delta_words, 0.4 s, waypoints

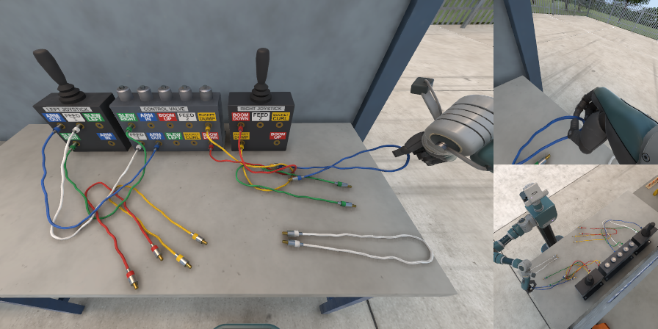R 405 354 366, -14 92 38, 95 2 32, 0, tips 19 36 106, 19 52 108, 6 45 63, -11 43 56, -22 42 51. Base. Head 0 47. Camera 518, 0 73 68, 100 0 0

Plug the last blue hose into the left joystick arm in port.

R right 10 up 161 away 4 tipaway 5 cw 1 tipleft 1t500514492i502486491m500500501r500500500l501500501 B500500500
